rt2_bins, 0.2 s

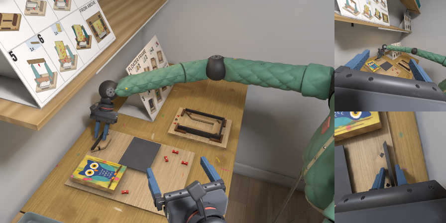R 1001 -18 38, 0 45 -89, 100 -1 0, 28. L 568 486 507, 56 -83 -7, -82 -56 6, 110. Base. Camera 504 957 1008, 17 -78 -60, -95 -28 10

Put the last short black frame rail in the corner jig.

0 128 128 128 128 128 128 255 128 128 128 128 128 128 0 128 128 128
